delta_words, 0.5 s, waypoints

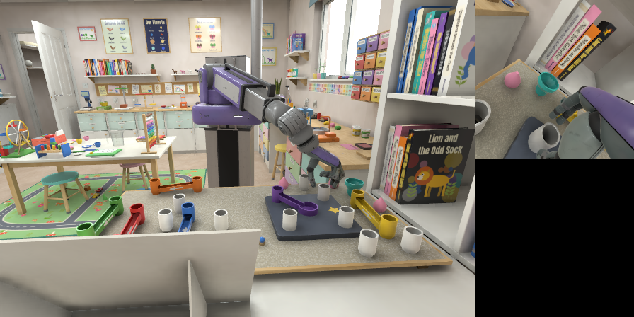R 268 318 720, 1 100 0, 100 -1 -1, 47, tips 15 17 122, 24 79 123, 6 79 123, -9 31 77, -18 32 68. Base. Camera 415, -1 30 95, 100 2 0

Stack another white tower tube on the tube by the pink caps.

R left 24 up 32 away 74 ccw 7 open 2t500499500i500501500m500500500r500500500l500500503 B500500500
